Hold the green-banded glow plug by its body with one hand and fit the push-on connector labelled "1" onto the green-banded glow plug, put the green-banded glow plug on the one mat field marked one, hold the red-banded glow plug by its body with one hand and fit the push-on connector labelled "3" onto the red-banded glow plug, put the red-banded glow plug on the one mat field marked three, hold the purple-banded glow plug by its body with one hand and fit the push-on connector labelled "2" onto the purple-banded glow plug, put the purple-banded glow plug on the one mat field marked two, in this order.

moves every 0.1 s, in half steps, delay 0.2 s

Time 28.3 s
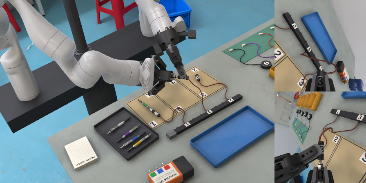C540 R504668469565556551483577438008e395573450 L515668471528556422482423439011e510553564

R509496494511504493500e497518480 L478506503491504504500
R508498492522504490500e494540460 L478508503480504509500
R508498492526504487500 L478508503474504511500e532540455
R508496492526502487500 L476506504474506511500
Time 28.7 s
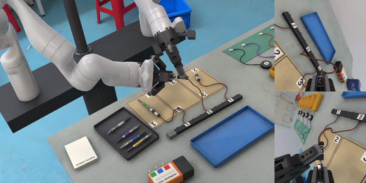C540 R504668469567552553483580443008e395574449 L515669471528552419483420443011e511554562

R509498494526502489500 L476506504476506510500
R511498493526504489500 L476506504476504510500
R509498494526504487500 L476506502476504510500
R510498491526504487500 L476506502476506510500
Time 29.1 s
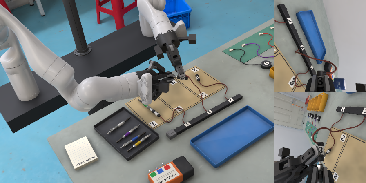C540 R504669469570537562488591460008e393585439 L514669472525537410489409460011e518564552

R511500493526504489500 L478506503474506511500
R511500493526504489500 L478506503472504511500
R511498493518504491500 L476506502481504507500e518570456
R511496493497504497500 L476502502504506499500e516504504
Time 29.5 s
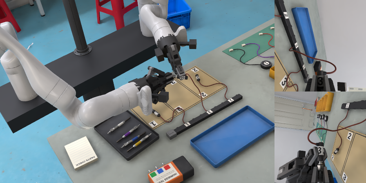C540 R504669469572520567494597478008e392597431 L514669472523520405496403478011e525579541

R511492493478504503500 L474500502523508494500e518448547
R511490495469504508500 L474500502531508492500e514428564
R513490495468504510500 L472500503533508494500e508430566
R514488497468502510500 L472500505533508494500e506436565
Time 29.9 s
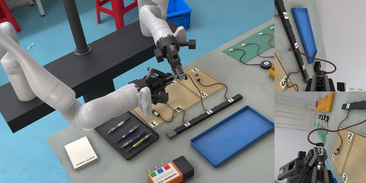C540 R504669469572523566494596474008e391599430 L514669472524524406493404473011e530582541

R514488497467502508500 L472500505532508494500e496442559
R512490497467502508500 L472502503532508494500e476442551
R512488497469502508500 L472502503532508494500
R514488497470502505500 L472502503530508495500
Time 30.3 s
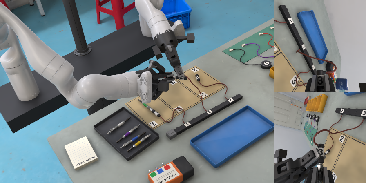C540 R504669469569543558487587452008e393584440 L513669472526543414486413452011e530568554

R512490499480502503500 L478502503520506497500
R508494500 L484500504508504500500
R504498501498500500500 L493500504502502501500
R503500503 L500500502
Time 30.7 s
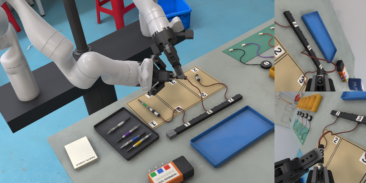C540 R504668469567555550482577439008e394573450 L513668472529556422482423439011e522558562

R501502504500498500500 L508498500500500500500
R497504505 L515496500500498498500
R495504505 L515496500
R495504505 L514496499498496499500
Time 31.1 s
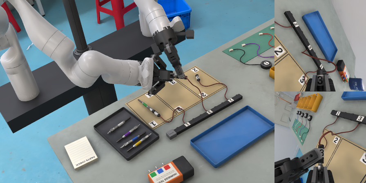C540 R504668470567555550483577438008e395573450 L513668472528556422482423438011e522557563

hold
hold
R497502503500502500500 L506498499500502498500
R498500500500506498500 L501500498500504498511
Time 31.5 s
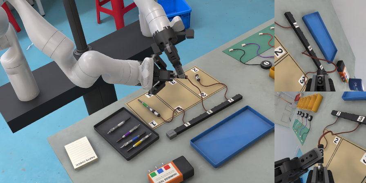C540 R505668470567555550483577438008e395573450 L514668472528556422482423439011e522557563

R500500498500506498500 L500500498500504498500
R500500498500502500500
hold
hold
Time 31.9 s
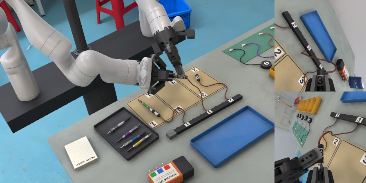C540 R505668470570554547482577439008e393572450 L514668472527556421480423439012e523557563

hold
L498500500
L496494507
L494488518
R500502500498502500500 L493480531501502498500
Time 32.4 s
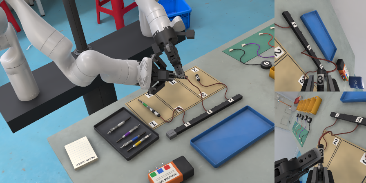C540 R505668470569554547482577438008e393572450 L513668472527556421480423439022e523557563

R500506502493502504500 L496482540503506495500
R504512507485506508500 L502492541508514490500
R507520511478510510500 L511506536513522486500
R505526513472512513500 L517514533515526484500
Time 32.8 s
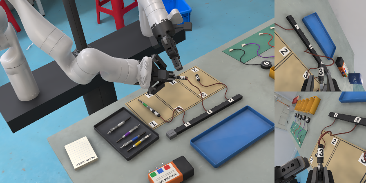C540 R505669470569557544480574436008e394571451 L512665480525556421475425439022e520553569

R505528511469512516500 L520520530514528482500
R505528511467512517500 L520522530514528482500
R505528511467514515500 L520520530514528482500
R505524511467514515500 L518518529515526484500
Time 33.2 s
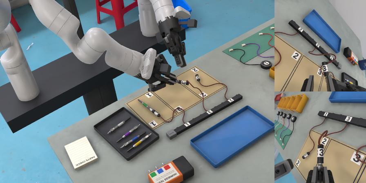C540 R506675472565571525467557425008e398564463 L516668487518562423454437438022e523550577

R505524511468512514500 L519518528515524484500
R504520509472512513500 L518516524513522484500
R504520507476510512500 L516514521511520487500
R506516507476510510500 L513514519512520489500
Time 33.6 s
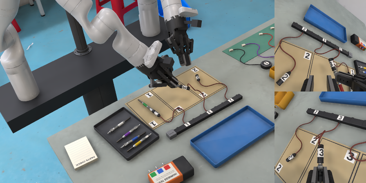C540 R507681475559581502455535418008e408557483 L520672493512568428434451443022e525548583

R504520507476510512500 L516514521512520489500
R502520510476510512500 L516514521509518487500
R504518509476510510500 L514514521509518487500
R504520507478508510500 L515518525513522486500
